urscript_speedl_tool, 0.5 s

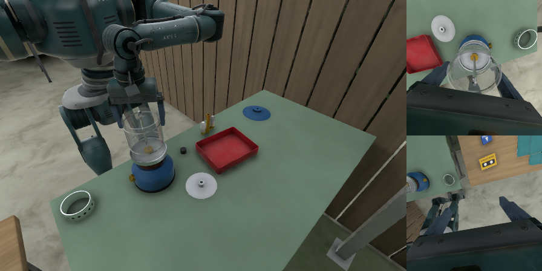R -552 116 229, 0 100 0, -76 0 -66, 110. L -171 329 446, 0 100 0, -99 0 -10, 104. Base. Camera 570, 0 65 76, 100 0 0

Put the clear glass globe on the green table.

speedl(in_tool([0.000, 0.000, 0.000, 0.00, 0.00, 0.00]), a=5) # right
rq_move(0) # right
speedl(in_tool([0.000, -0.003, -0.233, 0.00, 0.00, 0.00]), a=5) # left
rq_move(26) # left
set_base([0.000, 0.000, 0.000])
